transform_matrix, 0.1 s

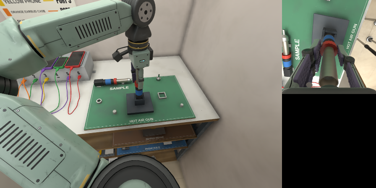R 596 -45 978, 0 0 -100, -98 -17 0, 34. Camera 234 -10 1300, 67 -8 -74, -12 -99 0
matrix: 0.173 -0.985 -0.004 0.596 -0.985 -0.173 0.002 -0.045 -0.003 0.004 -1.000 0.978; gripper: 0.034

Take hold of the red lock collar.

matrix: 0.073 -0.997 0.001 0.597 -0.997 -0.073 0.002 -0.045 -0.002 -0.001 -1.000 0.978; gripper: 0.025
